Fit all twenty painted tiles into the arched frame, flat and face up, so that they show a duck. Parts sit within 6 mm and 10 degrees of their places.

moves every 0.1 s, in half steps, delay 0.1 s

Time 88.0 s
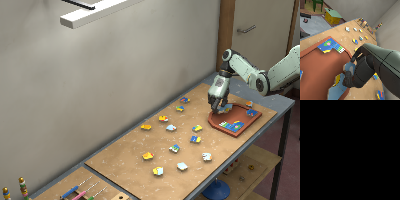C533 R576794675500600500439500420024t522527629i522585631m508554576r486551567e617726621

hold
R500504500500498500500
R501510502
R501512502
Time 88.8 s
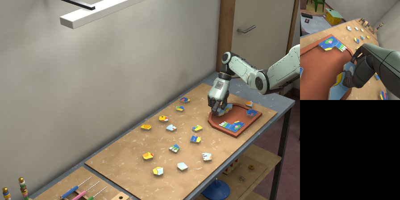C533 R576798675500600500441500420024t522527629i522585631m508554576r486551567e616724623

R499506506
R497502507
R499500506t500505498i501495498
Rt500502500i500498500
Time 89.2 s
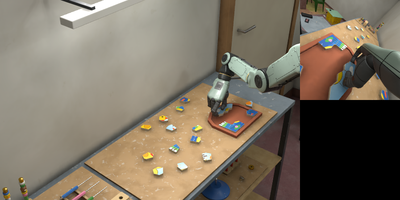C533 R575799676500600500441500420024t522527629i522585631m508554576r486551567e616723624

R500500500t500499500i500501500
hold
Rt500498500
Rt500496500i500504500m500499504r500499504
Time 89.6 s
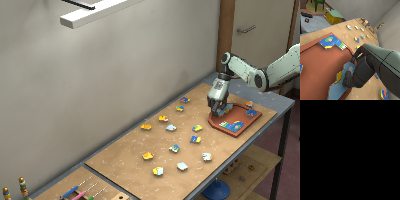C533 R576799676500600500440500420025t522526629i522585631m508554576r486551567e616723624

R500500500t500498500m500498508r500499506
Rm500498509r500499506
Rm500500507r500499507
Rm500500506r500499506
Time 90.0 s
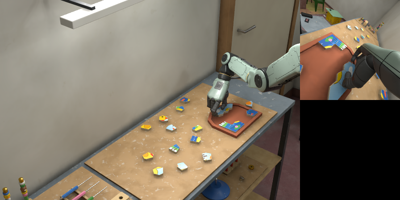C533 R576799676500600500440500420028t522524629i522589631m508552584r487550573e616723624

Ri500499499r500499505
hold
hold
R500486500
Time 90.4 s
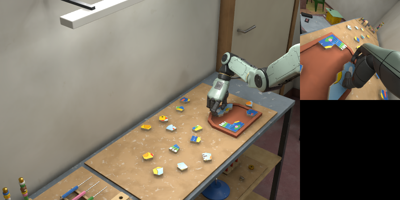C533 R576799676500600500440500420027t523524629i522588630m508552589r487549579e616723624

R498474501t499499500i499501500
R490470510500512500500
R479470522500526500500i500501500
R469478536500540500500
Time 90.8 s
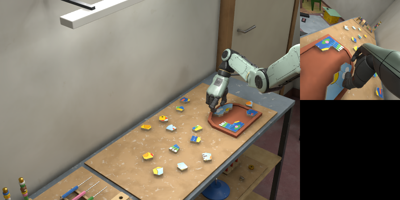C533 R574794678500600500435500424028t522523629i522589630m508552589r487549579e616723624

R460486548500552500500
R455492551500558500500
R454496552501560502500
R454498549501560502500
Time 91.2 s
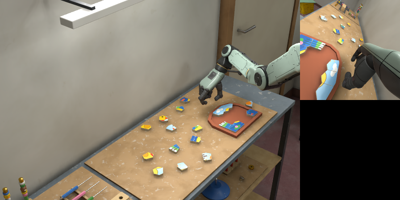C533 R565791688501600500411501455028t522523629i522589630m508552589r487549579e616721626

R454498549501560502500
R454500549501558502500
R455502551503558500500
R454504552503560500500
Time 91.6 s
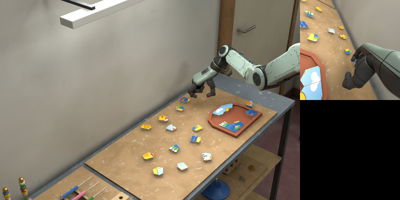C533 R555791699500600499400500498029t522523629i522589630m508552589r487549579e614721626

R452504551503560500500
R454506549503558500500
R457510547503554500500
R465514537503544500500
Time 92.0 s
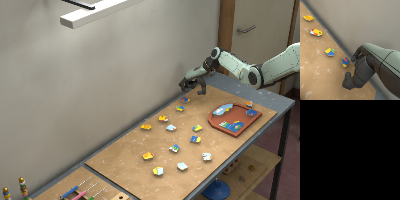C533 R545792711500600499409501541029t522523629i522589630m508552589r487549579e609719625

R476514524504530499500
R486512512504516499500
hold
hold
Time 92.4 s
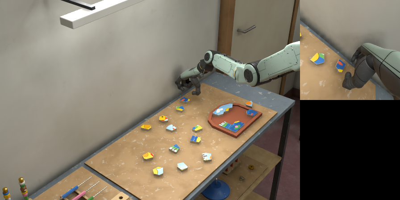C533 R541794715500600500419500558029t522523629i522589630m508552589r487549579e604716627

hold
R491510487
R483520475
R487524478
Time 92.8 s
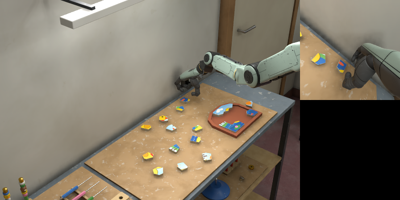C533 R539796713500600500419500558029t522523629i522589630m508552589r487549579e604717626

R494524487
R497522495
R499518498t500501500i500498500
R500512500t500504500i500495500
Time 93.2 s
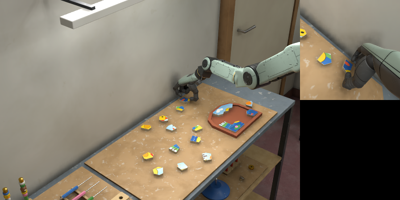C533 R538801711500600500419500558028t522523629i522589630m508552589r487549579e603718624

hold
Rt501505499i501495500
R500500500i501495500
Rt500499500i500499500
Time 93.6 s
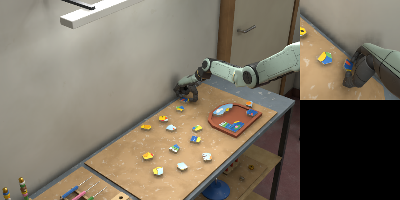C533 R538802711500600500419500558022t522527629i523584630m508552589r487549579e603717625

Rt500501499i500498499m500500499
Rt500504499i501496498m500500497r500500497
Rt500505498i501495498m500500496
Rt500505499m500500496r500500496
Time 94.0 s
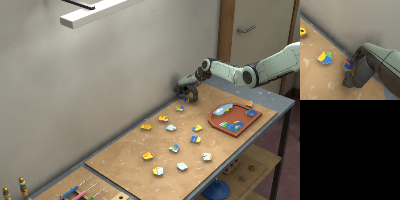C533 R538802711500600500419500558022t523527629i523584630m508552587r487549578e603717625

R500496500t500506498i501493498m500500496r500500497
R500490500m500500496r500500497
R500480500m500500496r500500497
R502472499498502501500m500500496r500501497
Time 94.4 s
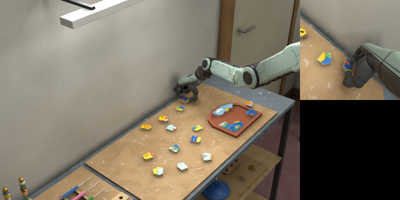C533 R538801711500600500419500558022t523527629i523584631m508552582r487549574e603718624

R508466494498512501500
R518468487500524500500m500500497r500501497
R527478479500536500500
R534486476499544498500m500501498r500501497
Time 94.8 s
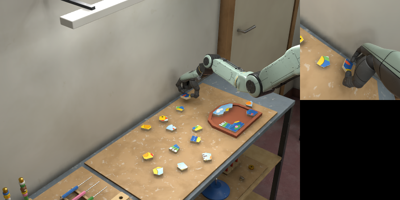C533 R541794709499600500427500568022t523528629i523584631m508552578r487550570e606724618

R540492474499550498500
R542496473500556500500
R543498470502560499500
R545498471500560497500
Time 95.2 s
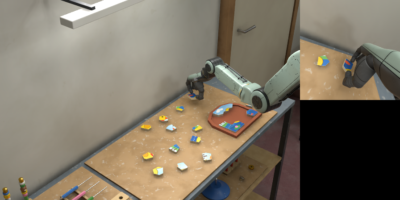C533 R549792703499600500459500591022t523528629i523584631m508553577r487551568e610734605

R547500469499560498500
R545502471499560498500
R545502471499560498500
R545500471499560498500m500501499r500501499
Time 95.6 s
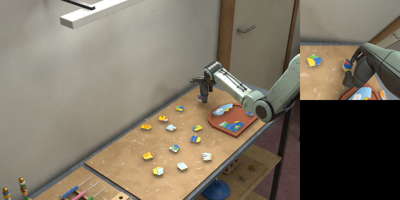C533 R560792696499600500504500600022t523528629i523584631m508553577r487551568e612739596

R543500470499560498500
R544502472500558497500
R539502475499550496500
R528500480498538497500
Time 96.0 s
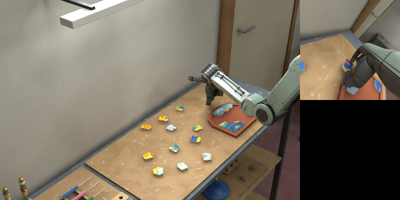C533 R570792690499600501547500588023t523528629i523584631m508554576r487552567e612741592

R515500490499524498500
R505500497
R502500499
hold
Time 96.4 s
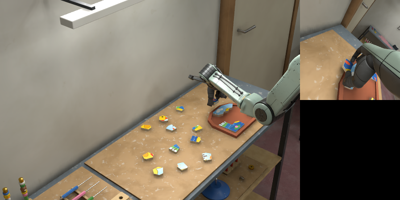C533 R572792688500600501559500581023t523528629i523584631m508554576r487552567e611740592

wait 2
R500502500
Re500486500
Re500476500
Re500470500
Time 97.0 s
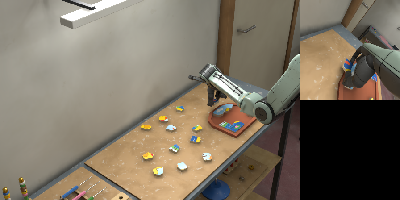C533 R572792688500600500559500581023t523528629i523584631m508554576r487552567e611739593

Re500468500
Re500464500
R500502500e500462503
Re500460503
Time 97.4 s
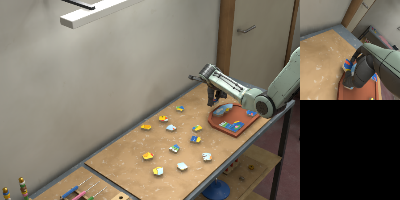C533 R572792688500600500559500581023t523528629i523584631m508554576r487552567e610732593

Re500458503
Rt499505499i501492497e498458504
R500498500e498460504
R500498500e498464504
